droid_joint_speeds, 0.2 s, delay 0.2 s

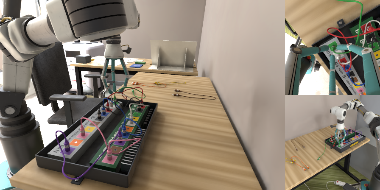R joints 132 65 -107 128 -77 89 -17, 411 -208 92, 0 1 -100, -20 -98 -1, 24, tips 0 -17 199, 17 10 199, -16 9 200. Torso joints 152. Base. Camera 186 -887 346, 44 82 -36, 89 -46 2

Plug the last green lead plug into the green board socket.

[-0.36, 0.16, 0.12, -0.21, 0.05, -0.82, -0.24, 0.87, 0.000, 0.000, 0.000, -0.007, -0.005, -0.001, 0.000, 0.000, 0.000, 0.000, 0.000, 0.000, 0.00]
